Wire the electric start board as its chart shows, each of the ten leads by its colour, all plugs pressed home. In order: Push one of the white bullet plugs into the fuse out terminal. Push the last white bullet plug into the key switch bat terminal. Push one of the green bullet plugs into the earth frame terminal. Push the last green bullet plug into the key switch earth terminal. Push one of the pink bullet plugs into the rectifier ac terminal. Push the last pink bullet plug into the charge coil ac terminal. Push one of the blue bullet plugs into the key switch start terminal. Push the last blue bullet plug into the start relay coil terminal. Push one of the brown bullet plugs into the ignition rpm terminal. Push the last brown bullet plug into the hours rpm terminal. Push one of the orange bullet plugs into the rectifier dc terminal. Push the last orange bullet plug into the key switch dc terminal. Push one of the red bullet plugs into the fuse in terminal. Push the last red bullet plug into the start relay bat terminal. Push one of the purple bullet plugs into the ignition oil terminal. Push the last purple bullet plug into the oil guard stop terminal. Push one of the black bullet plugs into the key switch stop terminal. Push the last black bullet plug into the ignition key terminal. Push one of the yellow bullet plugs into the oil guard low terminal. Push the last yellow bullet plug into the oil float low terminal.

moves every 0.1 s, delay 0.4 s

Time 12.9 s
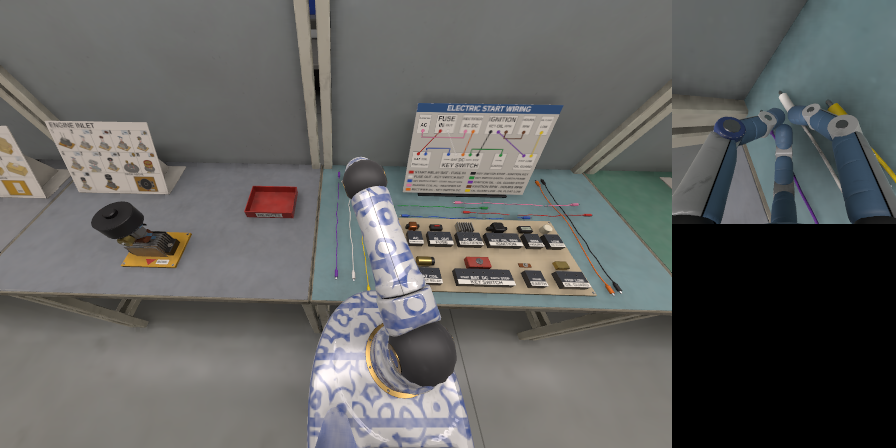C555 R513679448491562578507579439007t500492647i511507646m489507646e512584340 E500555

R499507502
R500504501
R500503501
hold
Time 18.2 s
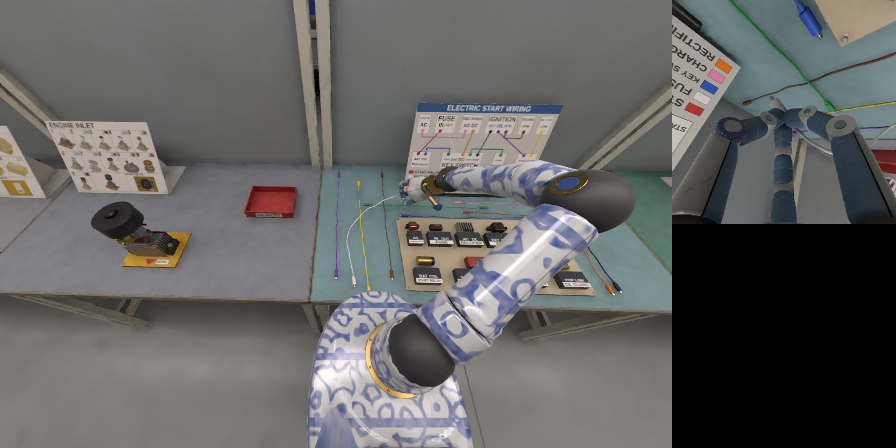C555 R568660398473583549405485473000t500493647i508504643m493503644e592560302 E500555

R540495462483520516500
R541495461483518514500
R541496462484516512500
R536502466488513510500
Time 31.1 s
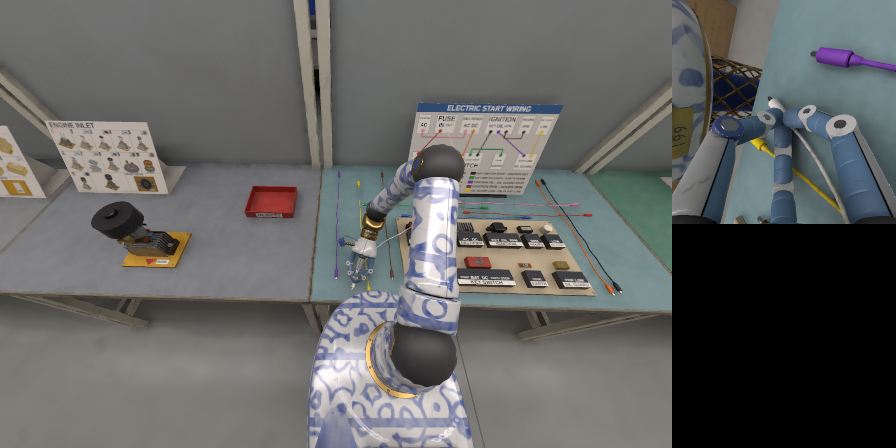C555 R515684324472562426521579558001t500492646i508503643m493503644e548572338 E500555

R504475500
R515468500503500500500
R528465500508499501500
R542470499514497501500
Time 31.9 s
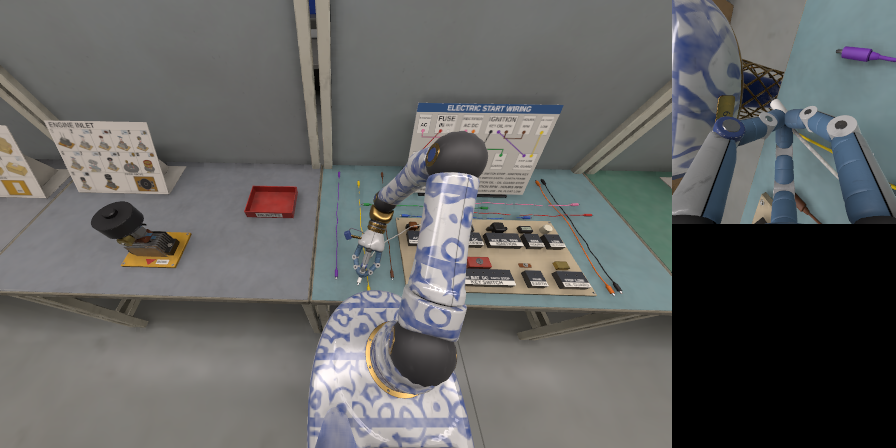C555 R523669324472568432520573565000t500494645i507505643m493505644e553553324 E500555

R558491500528493498500
R559493500528492497500
R559493499528492496500t500499501
R558493498528493495500
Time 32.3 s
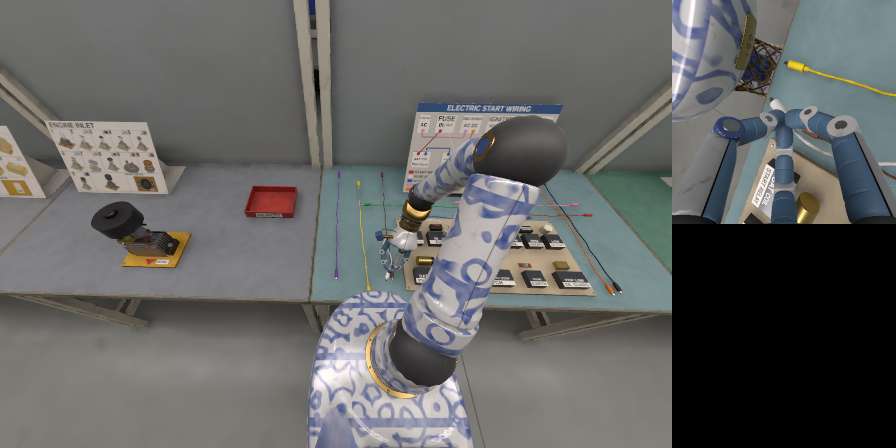C555 R547662325475587458515546587000t500494645i507505643m493505644e559538303 E500555

R558493496528493494500t500501499m511498494e515493460
R556494493527493493500t500502498
R554494491525493493500
R554494492524494493500
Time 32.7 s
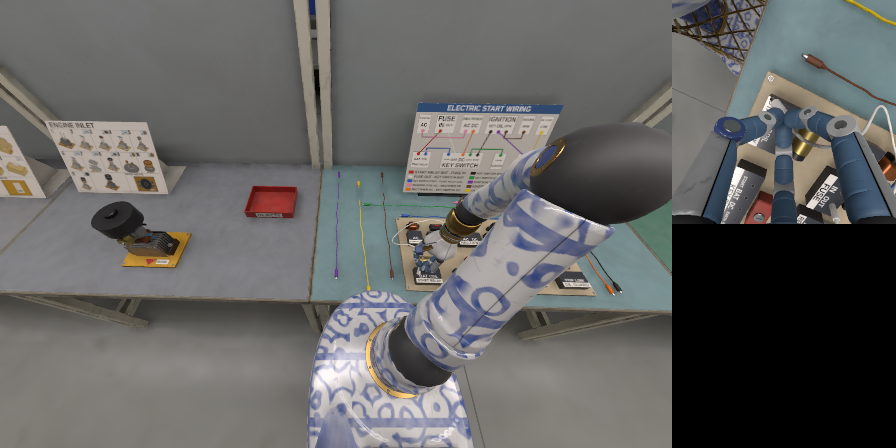C555 R575659326481598500505500600001t500491648i507504643m493504644e562532285 E500555

R553496493521495493500
R547501495516497495500
R536506498511498497500
R520509500507499498500
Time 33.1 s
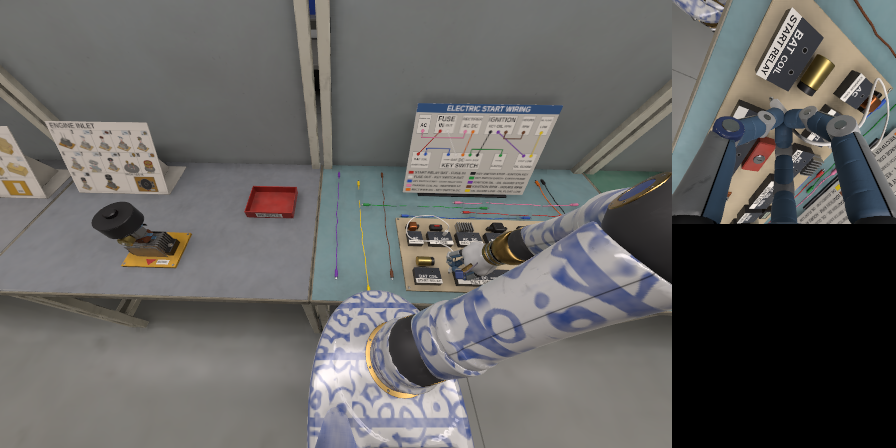C555 R596657325488594531494468594001t500491646i507504643m493504644e572533268 E500555

R507509501
R500505501
R500502501
hold
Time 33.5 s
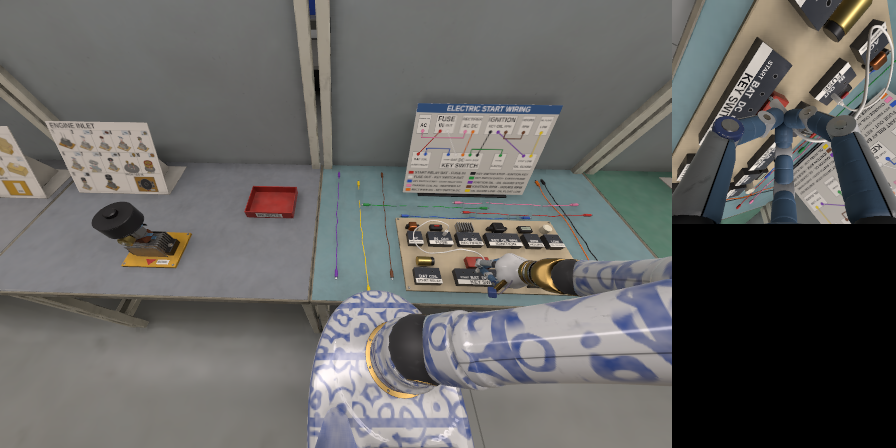C555 R615658323492586551487449585001t500491646i507504643m493504644e584540257 E500555

hold
hold
hold
hold
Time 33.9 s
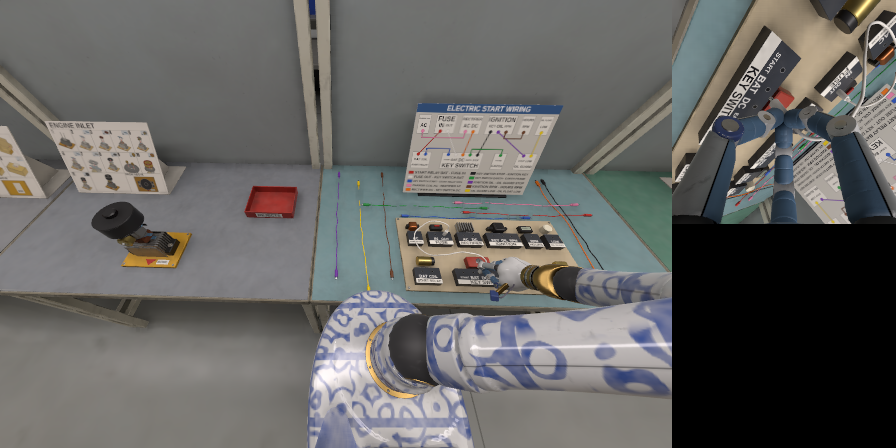C555 R615660323492585551487448585001t500491646i507504643m493504644e586541256 E500555

hold
R499504502
R499508503
R499511504499499500500
R499512504
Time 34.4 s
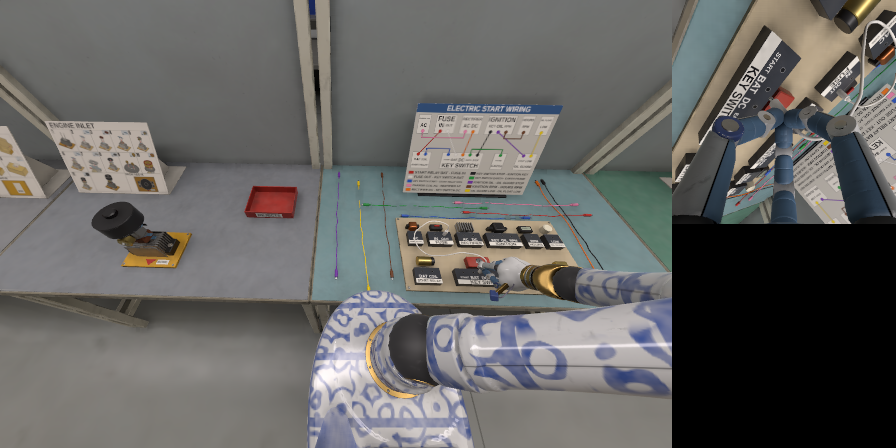C555 R615660323492585551487448585001t500491646i507504643m493504644e586541256 E500555

R500509505500500499500
R501505504
R502504503
R502504504
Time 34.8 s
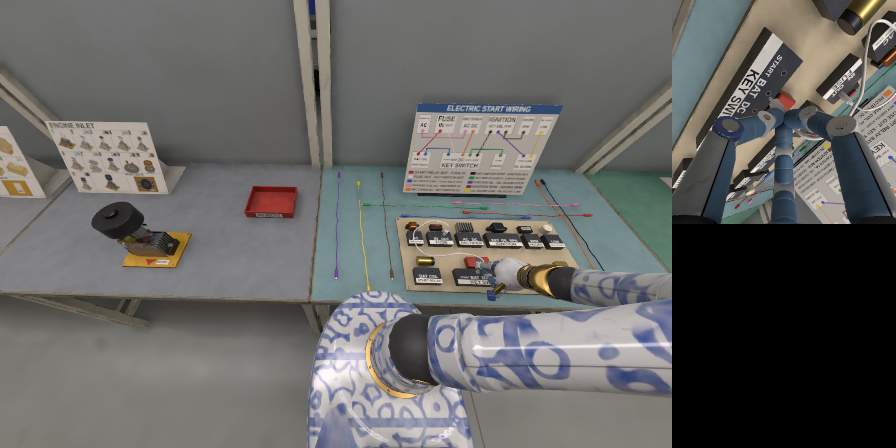C555 R614664325491586551487449585001t500491646i507504643m493504644e590544257 E500555

R503504504
R502504504
R502504504
R502504503
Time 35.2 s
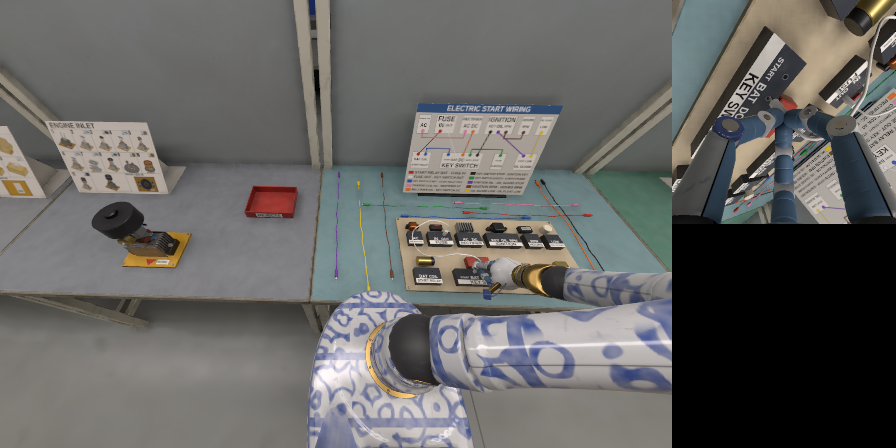C555 R615666326492586551487449585001t500491646i507504643m493504644e592546258 E500555

R502503500
R500502496
R500502494
R500503493t500501500
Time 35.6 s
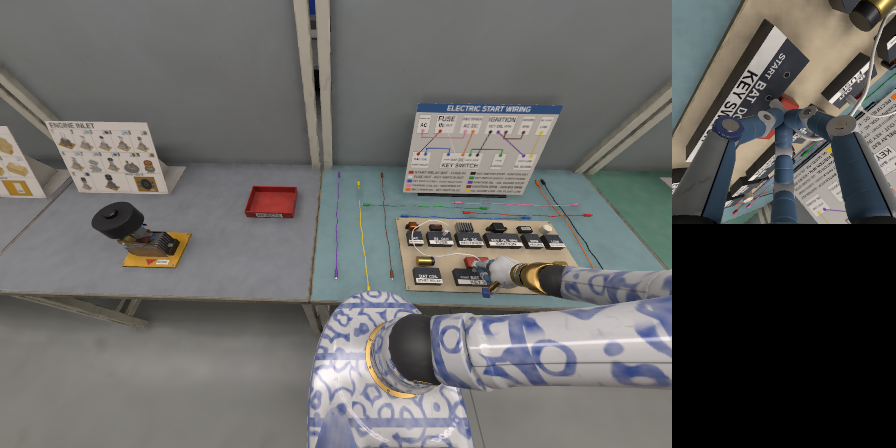C555 R616668328492586551487449585001t500491646i507504643m493504644e594547259 E500555

hold
R499502498
hold
hold
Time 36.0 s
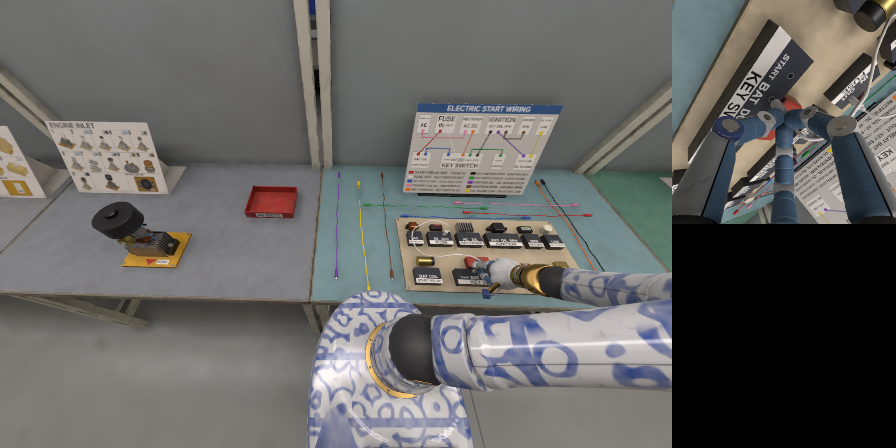C555 R617669327493586551486448585001t500492646i507505643m493505644e594548257 E500555

R500505499
R501508499
R501509498
R500509499
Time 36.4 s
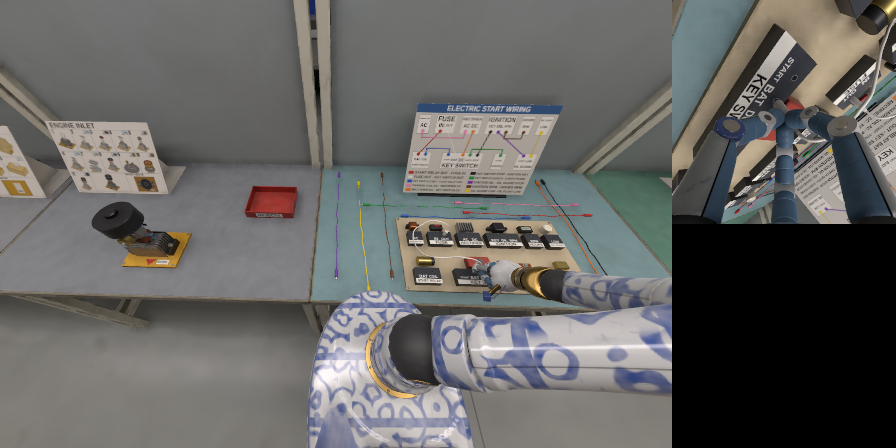C555 R616669326493586551486448584001t500492647i508505643m493505644e594548257 E500555

R500508499
R500507499
hold
Rm509495495
